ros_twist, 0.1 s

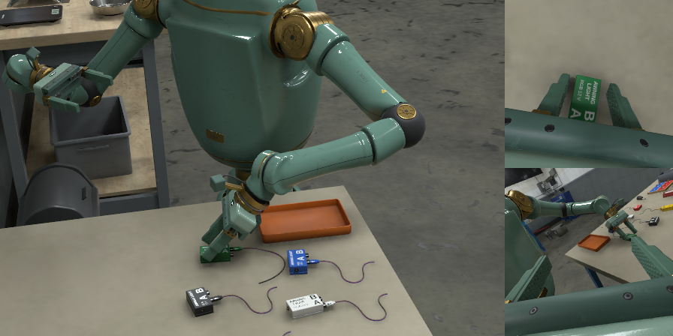R 436 -99 241, -19 98 -7, 97 18 -18, 110. L 497 308 29, 46 -47 -75, -70 -71 1, 52. Camera 1485 1351 939, -65 -60 -46, -66 75 -4

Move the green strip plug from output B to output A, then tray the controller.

right_twist: {linear: {x: 0.000, y: 0.000, z: 0.000}, angular: {x: 0.00, y: 0.00, z: 0.00}}
right_gripper: {position: 0.110}
left_twist: {linear: {x: 0.010, y: -0.009, z: -0.028}, angular: {x: 0.00, y: 0.00, z: 0.00}}
left_gripper: {position: 0.052}
